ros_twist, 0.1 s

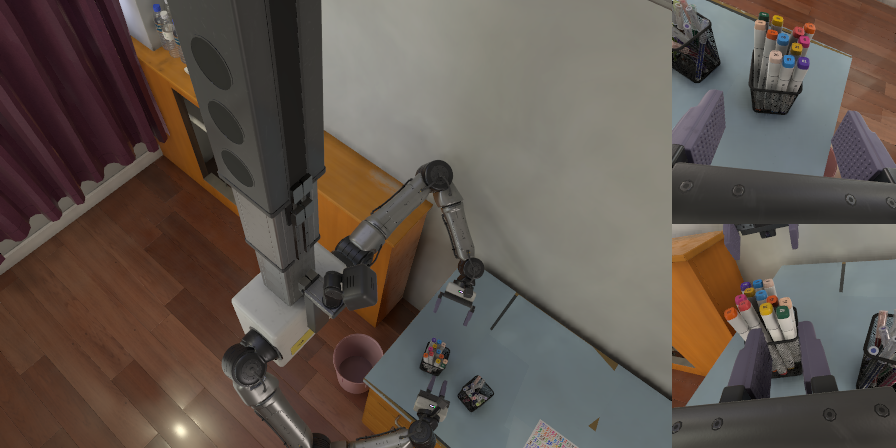R 472 154 935, -33 94 -11, 94 33 0, 27. L 372 355 959, 24 -85 -47, -96 -28 0, 94. Base. Camera 507 -385 2597, -34 39 -85, 74 67 1

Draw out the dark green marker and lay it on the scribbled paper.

right_twist: {linear: {x: 0.000, y: 0.000, z: 0.000}, angular: {x: 0.00, y: 0.00, z: 0.00}}
right_gripper: {position: 0.027}
left_twist: {linear: {x: -0.011, y: 0.012, z: 0.111}, angular: {x: 0.57, y: 0.14, z: -0.16}}
left_gripper: {position: 0.094}
cmd_vel: {linear: {x: 0.000, y: 0.000}, angular: {z: 0.00}}
